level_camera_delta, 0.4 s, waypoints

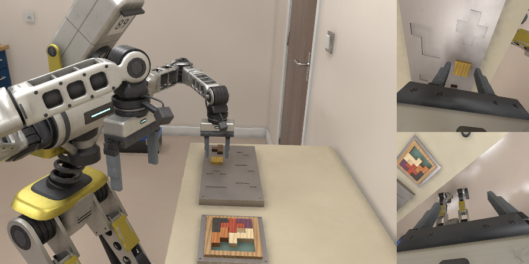R -122 347 659, 0 100 0, -46 0 -89, 110. L 64 559 1183, 0 100 0, -100 0 7, 55. Base. Camera 620, 0 37 93, 100 0 0

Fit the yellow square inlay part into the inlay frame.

R500500500 L501521499500500500500 B500500500
